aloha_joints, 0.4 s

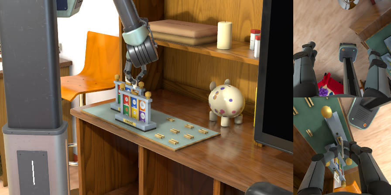R joints -9 22 114 27 -107 -105, 349 -301 209, -7 8 -99, -43 90 10, 0, tips 0 -7 144, 12 7 146, -12 7 146. L joints 37 -9 69 -8 -106 93, 599 164 285, 0 0 -100, 0 -100 0, 126, tips 0 75 145, 12 -74 147, -12 -74 147. Torso joints 945. Base. Camera -1648 -490 741, 95 7 -29, 7 -100 0
[0.651, -0.159, 1.197, -0.132, -1.853, 1.631, 1.00, 0.000, 0.075, 0.145, 0.012, -0.074, 0.147, -0.012, -0.074, 0.147, -0.159, 0.382, 1.997, 0.480, -1.863, -1.834, 0.00, 0.000, -0.007, 0.144, 0.012, 0.007, 0.146, -0.012, 0.007, 0.146, 0.945, 0.000, 0.000, 0.000]

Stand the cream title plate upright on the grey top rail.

[0.651, -0.159, 1.197, -0.132, -1.853, 1.631, 1.00, 0.000, 0.075, 0.145, 0.012, -0.074, 0.147, -0.012, -0.074, 0.147, -0.163, 0.366, 1.970, 0.456, -1.839, -2.170, 0.00, 0.000, 0.020, 0.126, 0.012, -0.016, 0.134, -0.012, -0.016, 0.133, 0.945, 0.000, 0.000, 0.000]
